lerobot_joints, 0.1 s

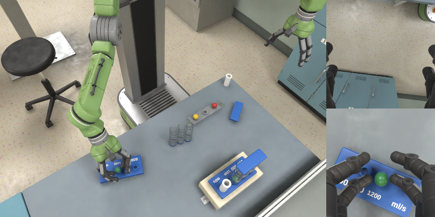R joints 43 17 9 60 45 -79 63, 542 -509 47, 49 2 -87, 2 -100 -1, 27, tips 18 -21 147, 18 22 147, -18 21 147, -18 -21 146. L joints 6 10 45 56 127 141 124, 573 239 206, 3 -2 -100, -100 -7 -3, 126, tips 18 74 147, 18 -74 147, -18 -74 147, -18 74 147. Torso joints 828. Camera 863 -557 867, -45 33 -83, 59 81 0
{"right_j1.pos": 43.2, "right_j2.pos": 17.2, "right_j3.pos": 9.5, "right_j4.pos": 60.2, "right_j5.pos": 44.8, "right_j6.pos": -78.7, "right_j7.pos": 62.6, "right_grip.pos": 21, "right_thumb_x.pos": 18.4, "right_thumb_y.pos": -21.4, "right_thumb_z.pos": 146.8, "right_index_x.pos": 18.4, "right_index_y.pos": 21.6, "right_index_z.pos": 146.8, "right_middle_x.pos": -18.4, "right_middle_y.pos": 21.5, "right_middle_z.pos": 146.5, "right_ring_x.pos": -18.4, "right_ring_y.pos": -21.2, "right_ring_z.pos": 146.2, "left_j1.pos": 5.7, "left_j2.pos": 10.2, "left_j3.pos": 44.6, "left_j4.pos": 56.4, "left_j5.pos": 126.7, "left_j6.pos": 141.3, "left_j7.pos": 123.7, "left_grip.pos": 100, "left_thumb_x.pos": 18.4, "left_thumb_y.pos": 74.0, "left_thumb_z.pos": 146.6, "left_index_x.pos": 18.4, "left_index_y.pos": -74.1, "left_index_z.pos": 146.5, "left_middle_x.pos": -18.4, "left_middle_y.pos": -74.1, "left_middle_z.pos": 146.5, "left_ring_x.pos": -18.4, "left_ring_y.pos": 74.1, "left_ring_z.pos": 146.5, "t1.pos": 828.3}

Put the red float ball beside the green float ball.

{"right_j1.pos": 43.4, "right_j2.pos": 16.6, "right_j3.pos": 10.0, "right_j4.pos": 61.0, "right_j5.pos": 45.1, "right_j6.pos": -79.7, "right_j7.pos": 63.1, "right_grip.pos": 22, "right_thumb_x.pos": 18.4, "right_thumb_y.pos": -20.6, "right_thumb_z.pos": 146.7, "right_index_x.pos": 18.4, "right_index_y.pos": 21.8, "right_index_z.pos": 146.8, "right_middle_x.pos": -18.4, "right_middle_y.pos": 21.6, "right_middle_z.pos": 146.4, "right_ring_x.pos": -18.4, "right_ring_y.pos": -21.1, "right_ring_z.pos": 146.2, "left_j1.pos": 5.7, "left_j2.pos": 10.2, "left_j3.pos": 44.6, "left_j4.pos": 56.4, "left_j5.pos": 126.7, "left_j6.pos": 141.3, "left_j7.pos": 123.7, "left_grip.pos": 100, "left_thumb_x.pos": 18.4, "left_thumb_y.pos": 74.0, "left_thumb_z.pos": 146.6, "left_index_x.pos": 18.4, "left_index_y.pos": -74.1, "left_index_z.pos": 146.5, "left_middle_x.pos": -18.4, "left_middle_y.pos": -74.1, "left_middle_z.pos": 146.5, "left_ring_x.pos": -18.4, "left_ring_y.pos": 74.1, "left_ring_z.pos": 146.5, "t1.pos": 828.3}
